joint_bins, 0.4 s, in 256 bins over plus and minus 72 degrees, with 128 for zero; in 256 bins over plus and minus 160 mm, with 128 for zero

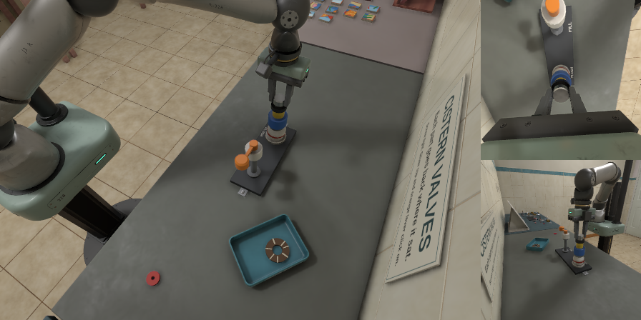R joints -61 56 -43 59 35 76 114, 537 445 173, 0 0 -100, -100 0 0, 32. Torso joints 527. Camera 712 -33 646, -30 46 -83, 87 49 -4

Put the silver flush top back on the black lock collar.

128 127 128 128 128 129 128 51 128
